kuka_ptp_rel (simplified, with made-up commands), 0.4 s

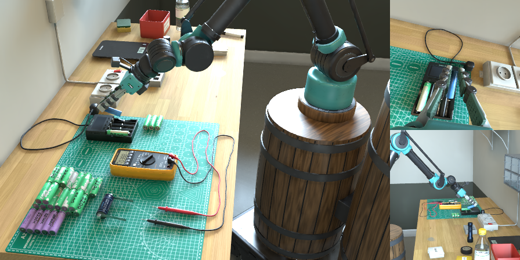R joints -70 32 138 -24 49 34, 544 657 90, 51 51 -69, 71 -71 0, 17. Camera -574 1185 813, 65 -52 -56, -62 -79 1

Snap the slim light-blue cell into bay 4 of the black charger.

PTP_REL {A1 -0.84, A2 1.72, A3 6.01, A4 -3.62, A5 -3.06, A6 2.72}
GRIP(0.1)
